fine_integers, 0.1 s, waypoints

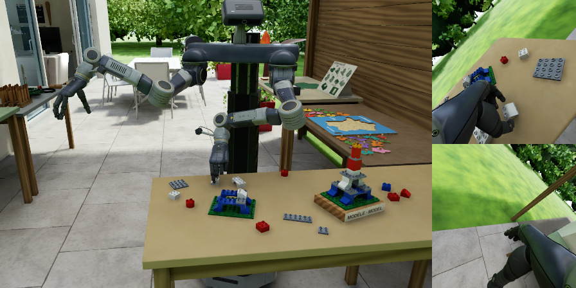R 562 -540 297, 0 0 -100, 91 -41 0, 96, tips 15 -12 123, 21 106 124, 4 106 125, -13 107 122, -28 104 102. L 419 -6 30, 0 0 -100, -99 -12 0, 27, tips 15 -18 124, 15 -76 125, 6 -44 74, -10 -40 66, -22 -39 59. Base. Camera 1654 354 632, -91 -26 -33, -28 96 0
56202,-54035,29687,26316,17081,-12,9600,1497,-1204,12307,2111,10564,12424,396,10633,12532,-1253,10668,12163,-2814,10436,10223,41864,-646,3014,-23507,20831,43,2678,1477,-1780,12415,1482,-7560,12528,605,-4356,7424,-972,-4002,6569,-2158,-3861,5918,0,0,0

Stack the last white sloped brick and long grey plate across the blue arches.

56213,-54048,29687,26313,17080,-14,9600,1492,-1200,12307,2113,10562,12425,393,10631,12533,-1256,10666,12164,-2815,10434,10224,41868,-652,2125,-23385,20971,-49,2015,1577,-2180,12415,1486,-7053,12541,574,-4377,7421,-974,-4007,6585,-2124,-3880,5855,-5,-3,-11
